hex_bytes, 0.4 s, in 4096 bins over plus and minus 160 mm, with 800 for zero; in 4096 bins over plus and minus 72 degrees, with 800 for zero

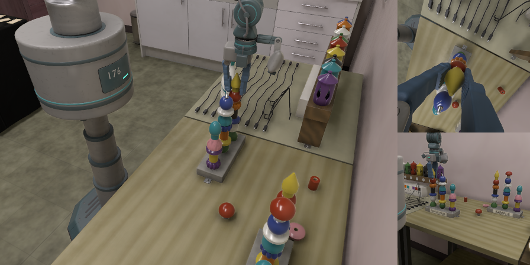R 136 496 841, 0 100 0, 96 0 -29, 28. Base. Camera 731, 0 62 78, 100 0 0

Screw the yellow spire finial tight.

7987DE81A7F97F7AA8FDA800800800
